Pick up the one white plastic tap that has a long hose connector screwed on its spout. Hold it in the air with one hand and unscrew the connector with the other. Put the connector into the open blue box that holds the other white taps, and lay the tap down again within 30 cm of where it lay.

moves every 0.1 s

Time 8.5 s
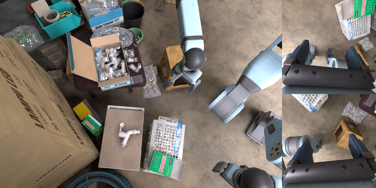C568 R545682338500600500428500570094e541616436 L579684241500600500428500570094e672649206

R500500500500500500461 L500500500500500500460
R495506495499502501500 L496496501504498503460
R487516488498506504500 L490490504511496508460
R479525481498509506500 L483484506517494513462
R473532476497512507500 L478480508522492516500
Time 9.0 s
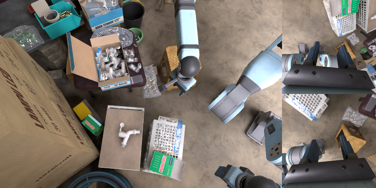C568 R538690331494600498436498577055e543625432 L573679243485597519425476562048e675652208

R469535473496514508500 L476477508524491518500
R468537472496514509500 L475475508525491519500
R468537472496514510500 L475474508526491519500
R468537472496514510500 L475474507526490519500
R468537472496514509500 L475473507526490519500
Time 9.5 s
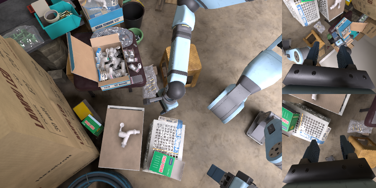C568 R520711316476597495459495591055e550646417 L559664247448567553435429525048e679661217

R468537471496514509500 L475472507525490519500
R468536472496514509500 L476473506525491519500
R469536472496514510500 L477474505524491519500e499510522
R469536473496513510500 L481478504520492515500e500503507
R470534474496512509500 L487483503515494511500e500500500
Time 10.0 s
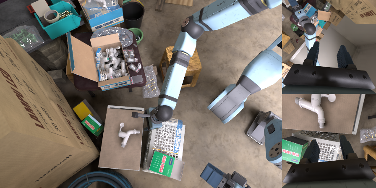C568 R503731300459591496485497599055e556661395 L548651249424521562460410481048e679667229

R475528479496511507500 L492490502509496507500
R483520485497508505500 L497497500
R490511491499505504500
R495504496 L500500500
hold
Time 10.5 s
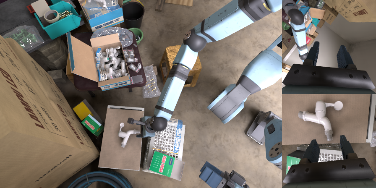C568 R496739294453588499496499600055e558666381 L546649249422514561465410476048e679667230

hold
R500501501
R497505500
R494510500499500500500
R492514500
R491516500
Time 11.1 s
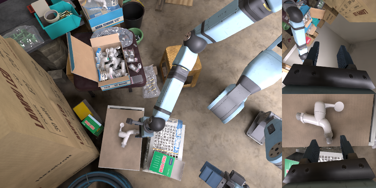C568 R494743294453588498496500600055e558666379 L546649249422514561465410476048e679667230

R491517499e496499488
R492517499
R493512500
R496508501
R497504500
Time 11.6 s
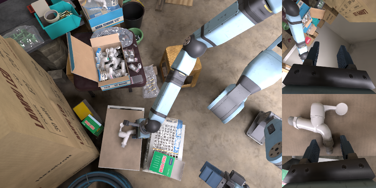C568 R490750294453588498496500600055e557666373 L546649249422514561465410476048e679667230

hold
hold
hold
R500500500500500499460
R500500500500500499460
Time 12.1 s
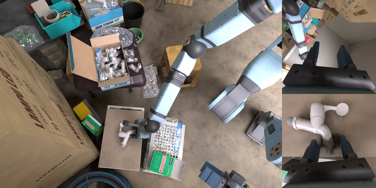C568 R490751294454589498496500600055e557666373 L546649249422514561465410476048e679667230

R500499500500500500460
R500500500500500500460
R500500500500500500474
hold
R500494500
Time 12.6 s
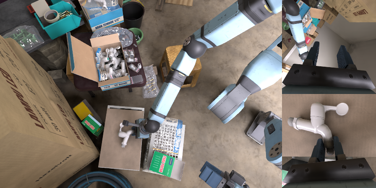C568 R490750294454589498495500600025e557666373 L546649249422514561465410476048e679667230

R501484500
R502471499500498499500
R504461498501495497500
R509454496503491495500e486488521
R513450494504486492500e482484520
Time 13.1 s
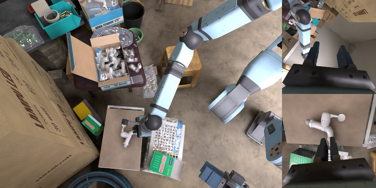C568 R493730293459591495485498599000e553663381 L546649249422514561465410476048e679667230

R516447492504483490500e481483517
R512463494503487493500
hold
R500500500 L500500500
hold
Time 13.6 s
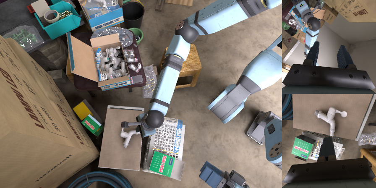C568 R497718291467594493470497595000e548658386 L546649249422514561465410476048e679667230

hold
R502513502499505503540
R504527504498511506540
R505536505497513507540
R505537505497514507540
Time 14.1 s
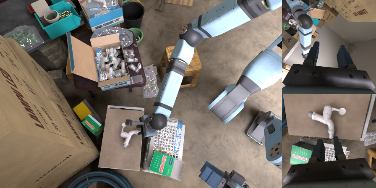C568 R498730293459591496486498599036e553662385 L546649249422514561465410476048e679667230

R505532505498511506530
R504523503498508505500
R502511502
R501504501
hold
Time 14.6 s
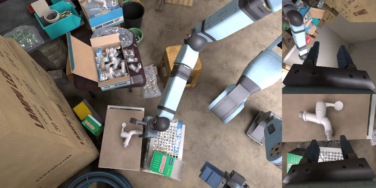C568 R499738294453588498496500600055e559666382 L546649249422514561465410476048e679667230

hold
R498505499
R495510499
R492515500
R490517500
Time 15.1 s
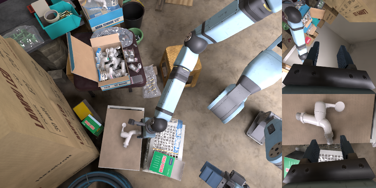C568 R496744294453588498496500600055e559667379 L546649249422514561465410476048e679667230

R491517499e497499488
R492516499e497499489
R493512500
R495508500
hold
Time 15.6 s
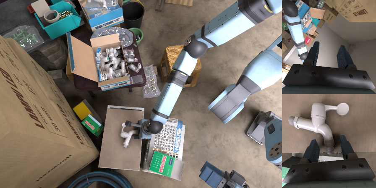C568 R493750294453588498496500600055e558667374 L546649249422514561465410476048e679667230

hold
R500500500
hold
R500500500500500501460
R500500500500500501460
R501500500500501500460
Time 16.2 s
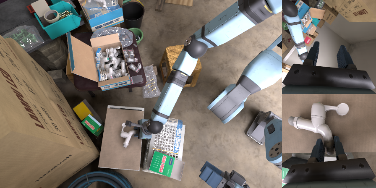C568 R493750294452588498496500600025e558667374 L546649249422514561465410476048e679667230

R500500500500501499472
R500500500500500500500
hold
hold
hold
R500492500
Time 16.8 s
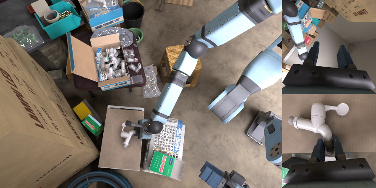C568 R493750294453588499497500600025e558667374 L546649249422514561465410476048e679667230

R500482499
R501472499501498499500
R503464498501495497500
R507456496502491495500e485488519
R511451494504487493500e481485518
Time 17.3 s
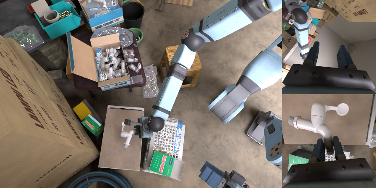C568 R495734293457590497489498599025e554664382 L546649249422514561465410476048e679667230

R514446492504483490500e480483516
R516443491504481489500e479482513
R517443491504479489500e479481509
R518444491503478489500e479481506
R518443490501478489500e480481503
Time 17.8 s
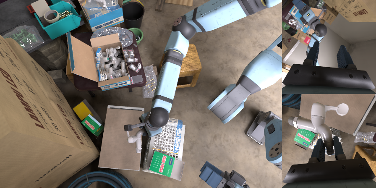C568 R504703288477597491453497588025e543654388 L546649249422514561465410476048e679667230

R519443489500477489500
R519443489500476489500
R520443490499475489500
R520443489497474489500
R521443488495474489500
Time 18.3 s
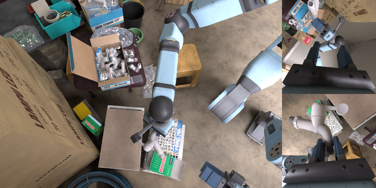C568 R515672283503599484419511558025e534645386 L546649249422514561465410476048e679667230

R523447487494476490500
R523454486495479491500
R520467487496485494500
R516481489497491496500
R509492493
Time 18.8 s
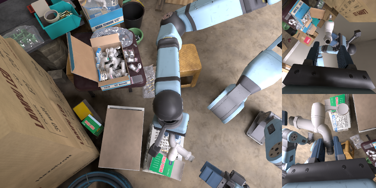C568 R526651276522596481407527527025e530641378 L546649249422514561465410476048e679667230

R503497497
hold
hold
L495501504e496498498
L491502508e492496497
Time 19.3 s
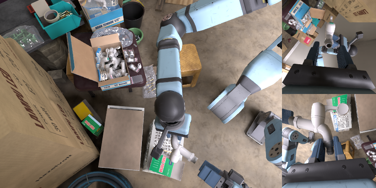C568 R527650275522595481407527527025e529641377 L545649251422514561465410476048e678667230

L487502510501501500500e489495500
L485502512e487494499
L485502513e486494501
L486503512e487496504
L489502509501501500500e490496502
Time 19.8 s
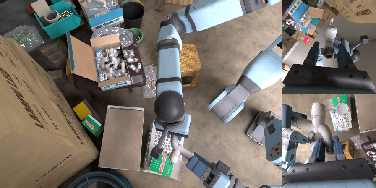C568 R527650275522595481407527527025e529641377 L537651257423514562464410475048e672664230

L493501506e493495498
L496500503e497497497
hold
hold
hold
L500500500500500500460
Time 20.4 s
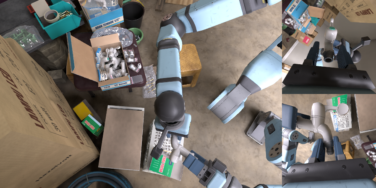C568 R527650275522595481407527527025e529641377 L535651258423513562464410475048e670663229

L500501500500500500460
L500500500500500500460
L500500500500500500471
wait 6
R500500500500500500513
hold
hold
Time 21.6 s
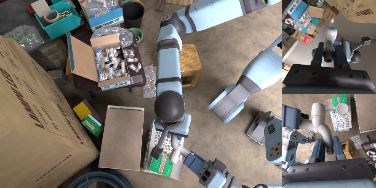C568 R527650275522596481407527527025e529641377 L535651258423513562464410475029e670663229

hold
hold
hold
R500500500495501502500
R500500499487504504500
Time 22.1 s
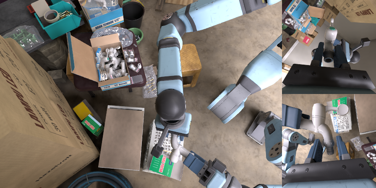C568 R527650275520595475407527526038e530642379 L535651258423513562464410475029e670663229

R500501499479507506500
R500501500472509508500
R500500500468510509500
R500499499467511510500
R500499498467511510500
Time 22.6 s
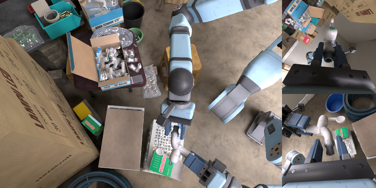C568 R527650275498568427408528528038e543650400 L535651258423513562464410475029e670663229

R500500499468510509500
R500500500472509508500
R500500501479507506500
R499500501485509493500
R499501500488514472500e541528483
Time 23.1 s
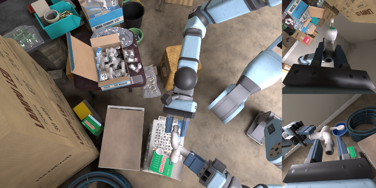C568 R527650275482533407415541532038e565662409 L535651258423513562464410475029e670663229

R500501499490517457500
R501501500490517452500
R500500500490517452500
R500500499490517453500
R500500499490517453500
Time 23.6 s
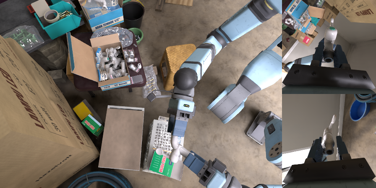C568 R527650275481533407494594534038e589677391 L535651258423513562464410475029e670663229

R500500500490517452500
R500500500490517452500
R500500499490517453500
R500500499491517453500e519503473
R500500500491517452500e505501493
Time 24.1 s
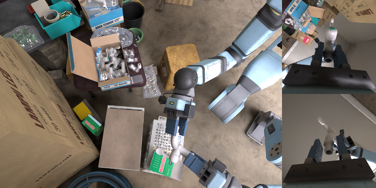C568 R527650275482533408579561506038e606681370 L535651258423513562464410475029e670663229

R500500500490517452500e499500501
R500500500490517453500e499500502
R500500500492513464500e499500503
R500500500496506482500
hold
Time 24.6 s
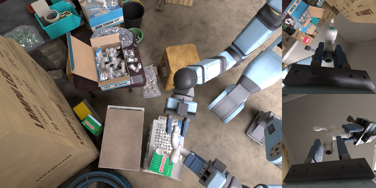C568 R527650275482533407598503482038e606681371 L535651258423513562464410475029e670663229

hold
R500500500500500501462
hold
hold
hold
R501500500501499503500
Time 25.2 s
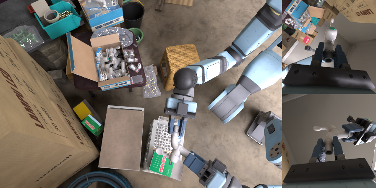C568 R527650275482533407598504482023e606682371 L535651258423513562464410475029e670663229

R500500500505493520500
R500500500508486539500
R500500501510483547500e464491545
R500500501510483549500
R500500500510483548500
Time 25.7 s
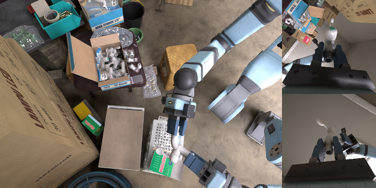C568 R527650275482533407574566509023e591678388 L535651258423513563464410475029e669663229

R500500500510483548500
R500500500510483548500
R500499500510483548500
R500499500510483548500
R500500500510483548500e457466527
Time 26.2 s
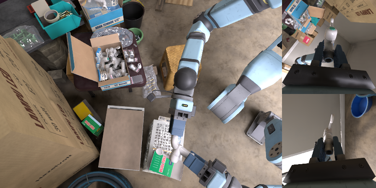C568 R527650275482533407485592536023e569664407 L535651258423513563464410475029e670663229

R500500500510483548500
R500500500510483548500 L500500500
R500499500510484548500
R500499500510484547500
R500500500510483547500
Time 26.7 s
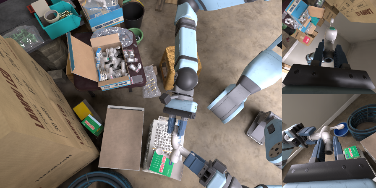C568 R527650275481533407410533530023e548645416 L535651258423513563464410475029e670663229

R500500501510483548500
R500500501510483548500
R500499500510483548500
R500500500510483547500
R500500500510483547500
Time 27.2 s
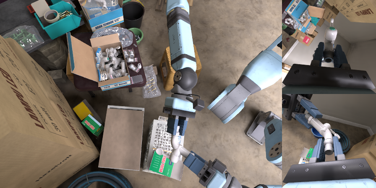C568 R527650275482533407418443496023e535629418 L535651258423513563464410475029e670663229

R500500500510483548500
R500500500510484548500
R500500500510484548500
R500500500510483548500
R500500500510483548500
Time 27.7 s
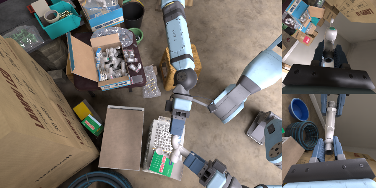C568 R527650275482533407502406466023e527616416 L535651258423513563464410475029e670663229

R500500500510483547500
R500500500509483547500
R500500500509483548500
R500499500510483548500
R500499500510483548500
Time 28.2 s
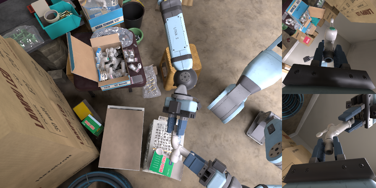C568 R527650275482533407584456468023e522607413 L535651258423514562464410476029e670663229

R500500500510483548500
R500500500509484544500
R500500500505490527500
hold
hold
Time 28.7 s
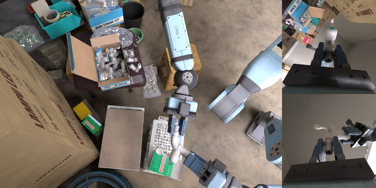C568 R527650275482533407598517487023e519601411 L535651258423514562464410475029e670663229

R500500500500500500513
hold
hold
hold
R500500500499501496500
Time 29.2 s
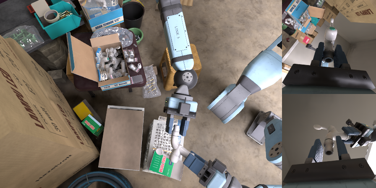C568 R527650275482533407598516487036e519601411 L535651258423513562464410475029e670663229

R500500500496507479500
R500500500492514461500
R500500500490517453500
R500500500490517452500
R500500500490517453500
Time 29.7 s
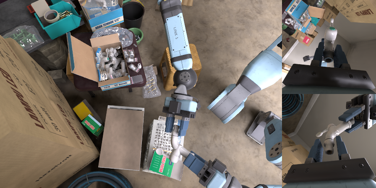C568 R527650275482533407574442465036e522607414 L535651258423513562464410475029e670663229

R500500500490517453500
R500500500490517452500
R500500500490517452500
R501500500490517452500
R501500500490517452500
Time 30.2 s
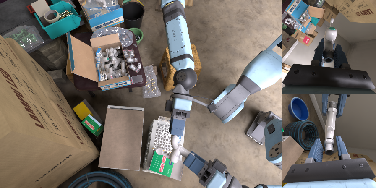C568 R527650275482533407484406470036e528617416 L535651258423513562464410475029e670663229

R500500500490517452500
R500500500490517453500
R499500500490517453500
R500500500490517452500
R500500500490517452500e517523501
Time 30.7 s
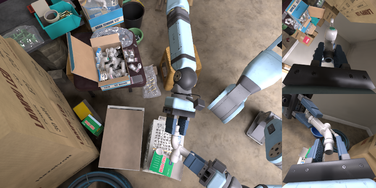C568 R527650275482532407410457503036e536630418 L535651258423513562464410475029e670663229

R500500500490517452500
R500500500490517452500
R500500500491517453500
R500500500491517453500
R500500500490517453500
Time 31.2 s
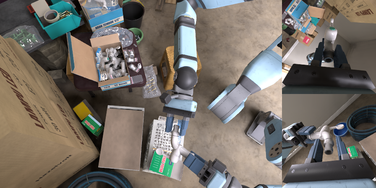C568 R527650275482533407419548533036e549645417 L535651258423513562464410475029e670663229

R500500500490518452500
R500500499490517452500
R500500499490517453500
R500500500490517453500
R500500500490517452500
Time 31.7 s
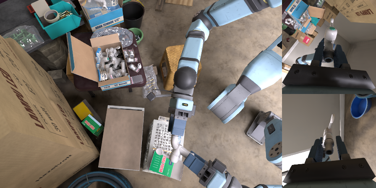C568 R527650275482533407503594533036e570665407 L535651258423513562464410475029e670663229

R500501500490518452500
R500500499490518453500e540525466
R500500499490517453500
R500500500490517452500
R500500500490517452500
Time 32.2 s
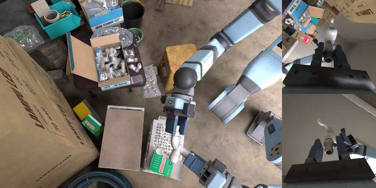C568 R527650275482533407585553503036e593678388 L535651258423513562464410475029e670663229

R500500499490517453500
R500500499491516456500
R500500500495510472500
R500500500
hold
